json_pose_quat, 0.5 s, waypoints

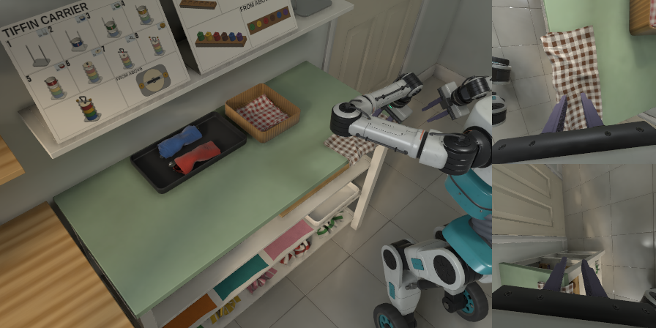R 462 -94 818, 51 6 -86, -85 -9 -52, 37. L 459 157 838, 31 7 -95, 89 33 31, 34. Base. Camera -494 1046 1942, 63 -24 -74, -35 -94 0
{"right": {"position": [0.462, -0.094, 0.818], "rotation": [0.202, -0.717, 0.644, -0.177], "gripper": 0.037}, "left": {"position": [0.459, 0.157, 0.838], "rotation": [0.109, 0.566, 0.809, 0.117], "gripper": 0.034}, "base": [0.000, 0.000, 0.000]}

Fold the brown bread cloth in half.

{"right": {"position": [0.450, -0.067, 0.813], "rotation": [0.308, -0.705, 0.587, -0.254], "gripper": 0.040}, "left": {"position": [0.486, 0.142, 0.853], "rotation": [0.081, 0.395, 0.911, 0.087], "gripper": 0.030}}
